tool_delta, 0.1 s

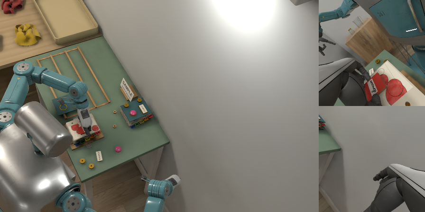R 227 1491 581, 0 100 0, 77 0 64, 72, tips 15 -12 123, 16 106 124, 6 44 74. L -176 1576 901, -2 100 -1, -49 0 87, 23, tips 16 -20 107, 17 -72 107, 6 -44 63. Base. Camera 1665, 10 82 56, 99 -12 0

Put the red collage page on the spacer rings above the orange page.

R500500500500500500499t500500500i500500500m500500500 L499504501500500500485t501488496i502512496m500500500 B500500500
